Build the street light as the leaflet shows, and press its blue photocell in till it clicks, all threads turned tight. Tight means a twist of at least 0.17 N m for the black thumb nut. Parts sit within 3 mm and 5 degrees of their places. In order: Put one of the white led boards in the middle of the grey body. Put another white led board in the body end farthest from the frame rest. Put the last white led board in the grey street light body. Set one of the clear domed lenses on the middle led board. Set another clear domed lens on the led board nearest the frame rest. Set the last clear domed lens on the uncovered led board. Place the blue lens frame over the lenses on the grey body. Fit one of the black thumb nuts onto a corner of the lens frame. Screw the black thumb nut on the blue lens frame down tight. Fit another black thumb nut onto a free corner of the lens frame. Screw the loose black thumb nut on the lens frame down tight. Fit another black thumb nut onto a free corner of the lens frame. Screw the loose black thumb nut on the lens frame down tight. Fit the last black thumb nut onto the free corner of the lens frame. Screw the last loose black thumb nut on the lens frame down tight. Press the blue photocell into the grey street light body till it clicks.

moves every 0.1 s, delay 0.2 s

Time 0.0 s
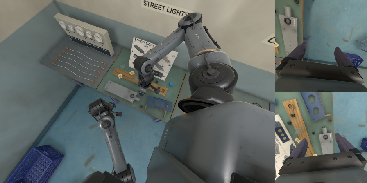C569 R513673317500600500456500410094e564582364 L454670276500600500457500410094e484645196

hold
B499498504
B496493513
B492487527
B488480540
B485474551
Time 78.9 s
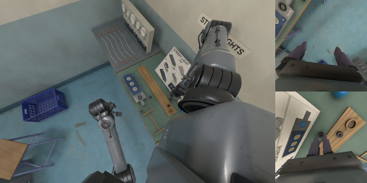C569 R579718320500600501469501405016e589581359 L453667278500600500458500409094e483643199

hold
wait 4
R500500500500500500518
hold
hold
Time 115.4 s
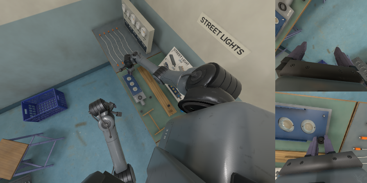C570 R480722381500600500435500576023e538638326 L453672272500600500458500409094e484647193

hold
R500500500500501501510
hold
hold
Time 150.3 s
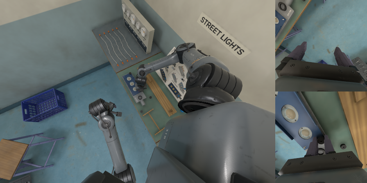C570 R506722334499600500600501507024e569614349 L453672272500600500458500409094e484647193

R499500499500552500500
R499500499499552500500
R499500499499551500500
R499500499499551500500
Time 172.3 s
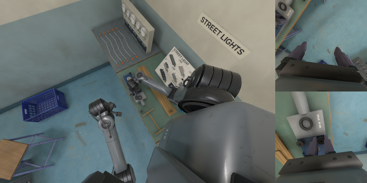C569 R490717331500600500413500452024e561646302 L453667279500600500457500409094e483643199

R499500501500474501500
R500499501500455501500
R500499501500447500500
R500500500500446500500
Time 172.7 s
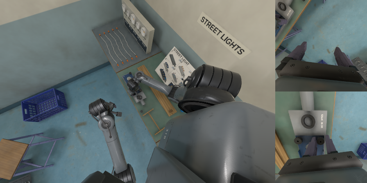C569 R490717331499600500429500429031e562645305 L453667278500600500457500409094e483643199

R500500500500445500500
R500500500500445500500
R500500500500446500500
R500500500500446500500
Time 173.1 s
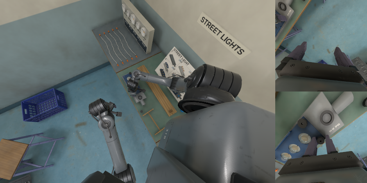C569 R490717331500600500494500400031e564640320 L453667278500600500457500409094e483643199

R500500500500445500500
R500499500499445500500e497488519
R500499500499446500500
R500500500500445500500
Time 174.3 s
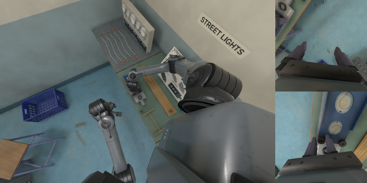C569 R490717331500600500556500583031e559622346 L453667278500600500458500409094e483643199

R500500500500445500500
R500500500500445500500
R500500500500445500500
R500500500500449500500
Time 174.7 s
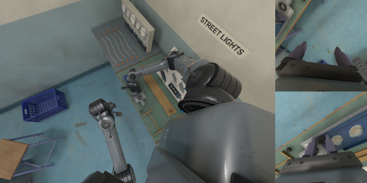C570 R490722325500600500476500597031e557623344 L453672272500600500458500409094e484647193

R500499500500469500500
R500500500500489500500
R500500500
hold
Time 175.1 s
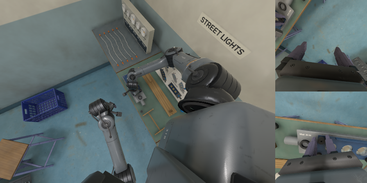C570 R491722325500600500426500567031e554619347 L453672272500600500458500409094e484647193

R500500500500501500489
hold
R500500500
R500500500500502500500
R500500500500507500500
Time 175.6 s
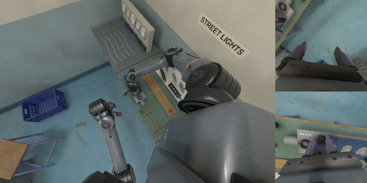C570 R491722325500600500426500567031e554619347 L453672272500600500458500409094e484647193

R500500500500526500500
R500500500500545500500e507509493
R500500500500553500494
R501500499499554500500
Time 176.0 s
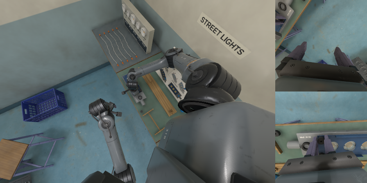C570 R490722325500600500447500585024e555620346 L453672272500600500458500409094e484647193

R501500499499555500500
R501500499499555500500
R501500499499555500500e507512488
R500500499499555500500
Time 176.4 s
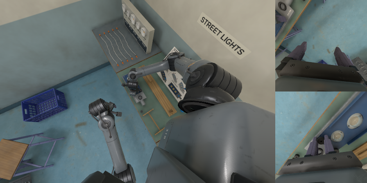C570 R490722325499600500516500599024e558624343 L453672272500600500458500409094e484647193

R500500499499554500500
R500500498499554500500
R500500498499555500500
R500500498499555500500e505514483
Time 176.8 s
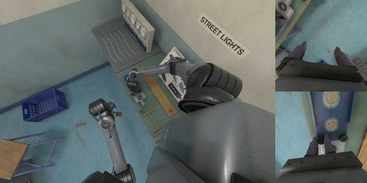C569 R490717331500600500589500546024e560624344 L453667278500600500457500409094e483643199

R500500498499555500500
R500500498499555500500
R499500498499554500500
R499500498499554500500
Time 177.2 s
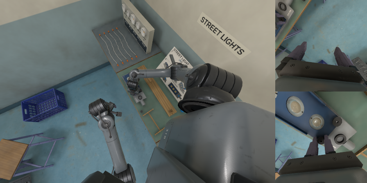C569 R490717331500600500597500474024e563630337 L453667278500600500457500409094e483643199

R499499498499555500500e502515476
R499499498499555500500
R499499499499554500500
R499499499499554500500
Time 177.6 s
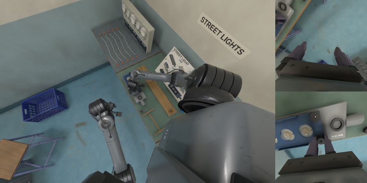C569 R490717331500600500536500407024e564636328 L453667278500600500457500409094e483643199

R499499499500555500500e497514468
R498499499500555500500
R498499499500555501500
R497499500500554501500e492514451
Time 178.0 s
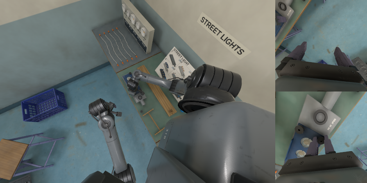C569 R490717331500600500456500410024e564642316 L453667278500600500457500409094e483643199

R498499500499554501500e491513442
R499499500499555500500
R499499500499555500500
R499499500500551500500
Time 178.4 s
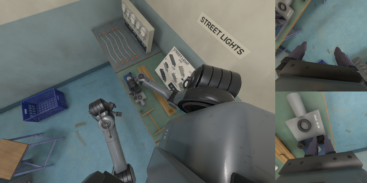C569 R490717331500600500404500472024e561647296 L453667278500600500458500409094e483643199

R499499500500532500500
hold
R500499500500502500500
hold
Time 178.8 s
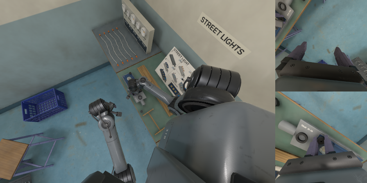C569 R490717331500600500405500531024e561648286 L453667278500600500457500409094e483643199

R500499500500500500510
R500499500500499500507
hold
R500499500500498500500
R499499500500493500500
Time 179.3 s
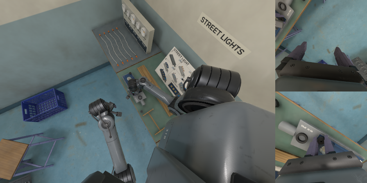C569 R490717331500600500405500531024e561648286 L453667278500600500457500409094e483643199

R499500500500474500500
R500500500500455500500e497499518
R500500501500447500500
R500500501500446500500
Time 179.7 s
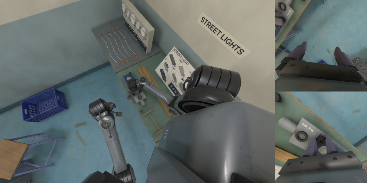C569 R490717331500600500401500513031e561648288 L453667278500600500457500409094e483643199

R500500499499446500500
R500500499499446500500
R500501500500445500500
R500500501500446500500
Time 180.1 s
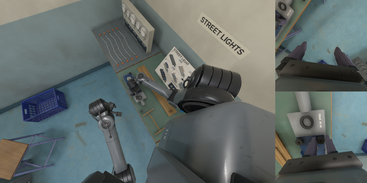C570 R490722325500600500423500436031e561651293 L453672272500600500458500409094e484647193

R501500500500446500500
R500500500500446500500
R500500500500445500500
R500500500499445500500e500487526
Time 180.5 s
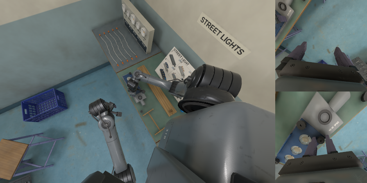C570 R490722325500600500496500400031e564646310 L453672272500600500458500409094e484647193

R500500500499446500500
R500500500500446500500
R499499500500445501500
R499500500500445500500
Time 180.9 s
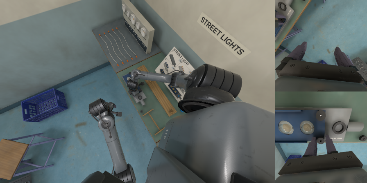C570 R491722325500600500571500430031e564640322 L453672272500600500458500409094e484647193

R500500500500446500500e496488517
R500500500500446500500
R500500500500445501500
R500500500500445500500
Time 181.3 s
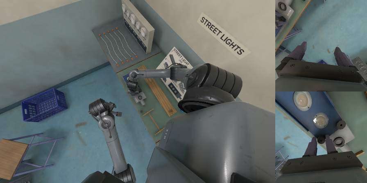C570 R490722325500600500600500505031e563634331 L453672272500600500458500409094e484647193

R500500500500445500500
R500499500500445500500e496490511
R500499500500445500500
R500500500500449500500
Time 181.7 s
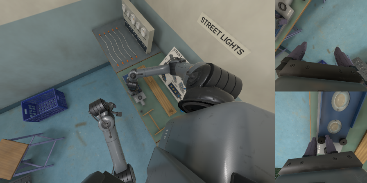C570 R490722325500600500563500578031e560629338 L453672272500600500458500409094e484647193

R500500500500469500500
R500500500499489500500
hold
hold
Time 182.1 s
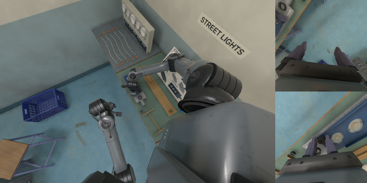C570 R491722325500600500500500600031e558625342 L453672272500600500458500409094e484647193

R500500500500501500489
hold
R500500500500502500500
R500500500500507500500
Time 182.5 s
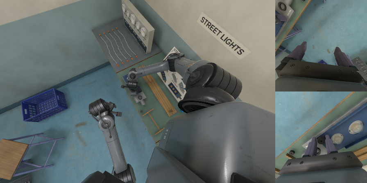C570 R490722325500600499498501600031e558625342 L453672272500600500458500409094e484647193

R500500499500524500500
R500500499500542500500
R500500499500550500494
R500500499500551500500e507512487
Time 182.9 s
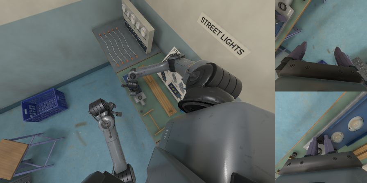C570 R490722325500600500515500599024e559626341 L453672272500600500458500409094e484647193

R500500499500551500500
R500500499500551500500
R500500499500551500500
R500500499499551500500
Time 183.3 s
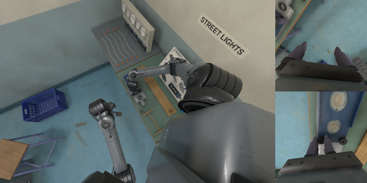C570 R491722325500600500579500561024e561630336 L453672272500600500458500409094e484647193

R500500499499552500500e504514481
R500500499499551500500
R499500499500551500500
R499500499500551500500
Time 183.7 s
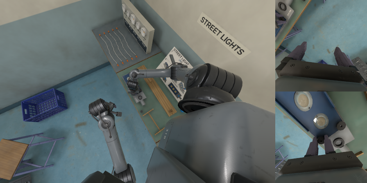C570 R491722325500600500600500497024e564636330 L453672272500600500458500409094e484647193

R499500499499552500500
R499500499499552500500e500514475
R499499499499551500500
R499499499499551500500
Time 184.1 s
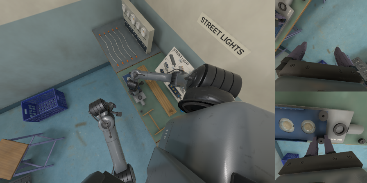C570 R491722325500600500562500421024e565641321 L453672272500600500458500409094e484647193

R499499499499551500500e496513470
R499499499500551500500
R499499499500551500500
R498499499500551501500e491513453
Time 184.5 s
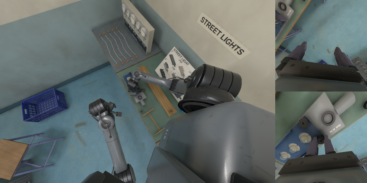C570 R491722325500600500489500401024e564647309 L453672272500600500458500409094e484647193

R498499499500551501500e492512445
R499499499499552500500
R499499499499551500500
R499499499499551500500
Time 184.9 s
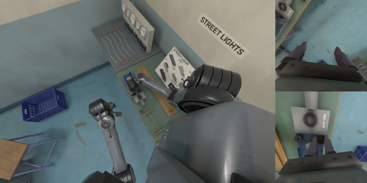C569 R490717331500600501422500437024e561647296 L453667278500600500457500409094e483643199

R499499500499552501500
R499499500500548501500
R499499500500530500500
hold
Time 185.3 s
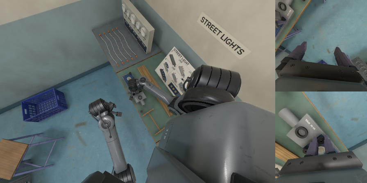C569 R490717331500600500401500510024e561648285 L453667278500600500458500409094e483643199

hold
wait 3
R499498500
hold
hold
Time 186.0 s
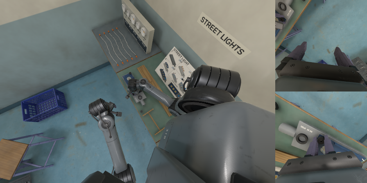C569 R490717331500600500407500536024e561648283 L453667278500600500457500409094e483643199

R499498500500500500510
R499498500500499500507
R499498500500498500500
R499498500500493500500
R500501499500475500500
R501501500500456500500e497500514
R501500501500447500500
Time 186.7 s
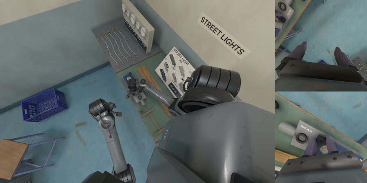C569 R490717331500600500405500531034e561648283 L453667278500600500457500409094e483643199

R500500501500445500500
R500500499499445500500
R501500500500446500500
R500500500500446500500
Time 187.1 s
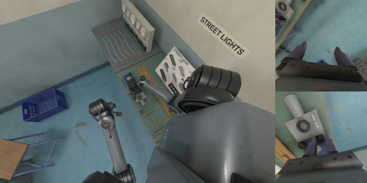C569 R490717331499600500409500458031e561648291 L453667278500600500457500409094e483643199

R501500501500445499500
R499500500500446500500
R500500500500446500500
R501501500500446500500
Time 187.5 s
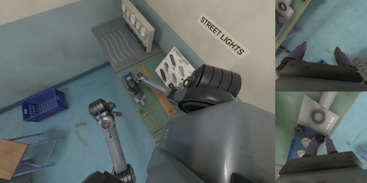C569 R490717331500600500471500404031e561646304 L453667278500600500457500409094e483643199

R500500500499446500500
R500500500499446500500
R500500500500445500500
R500500500500445500500e500487523
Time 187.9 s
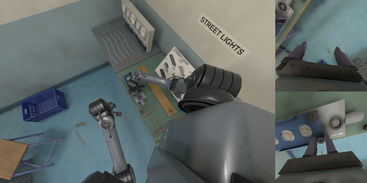C569 R490717331500600500551500414031e564640320 L453667278500600500457500409094e483643199

R499499500500446500500
R499500499500446501500
R500500500500445501500
R501500500500445500500e496488517
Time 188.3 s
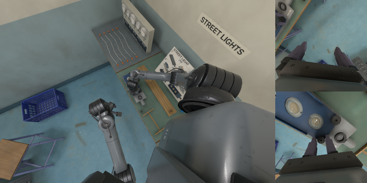C570 R490722325500600500598500480031e564639325 L453672272500600500458500409094e484647193

R500499500500446500500
R499500499500445500500
R500500501500445500500
R500500501500446500500
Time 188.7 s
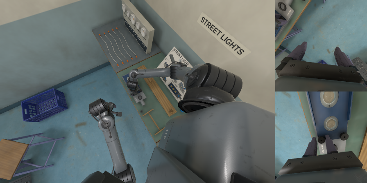C569 R490717331500600500581500559031e562628339 L453667278500600500457500409094e483643199

R500500500500449500500e496491510
R500500499499468500500
R500500499499489500500
R500500500
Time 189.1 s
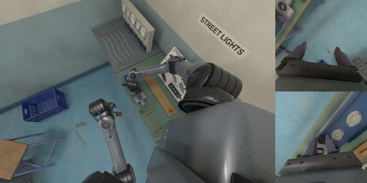C570 R490722325500600500513500599031e560628339 L453672272500600500458500409094e484647193

hold
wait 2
R501500500
R501501500
hold
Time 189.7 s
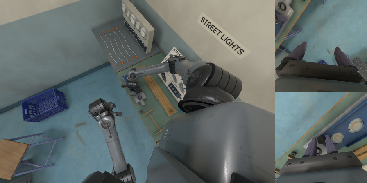C569 R490717331500600499503501600031e559623345 L453667278500600500457500409094e483643199

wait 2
R500500500500500500489
hold
R500500500500502500500
R500500499500507500500
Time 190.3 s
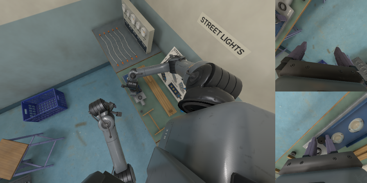C569 R490717331500600499503501600030e559623345 L453667278500600500457500409094e483643199

R500500499500526500500
R500500499500545500494
R500500499500553500500
R500500499500555500500e506513484
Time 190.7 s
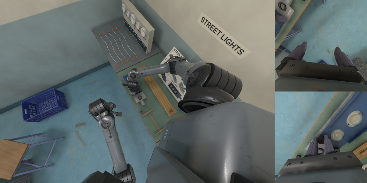C569 R490717331500600500531500595024e560624344 L453667279500600500457500409094e483643199

R500500499500555500500
R500500499500555500500
R500500499499555500500
R500499499499555500500e503515478
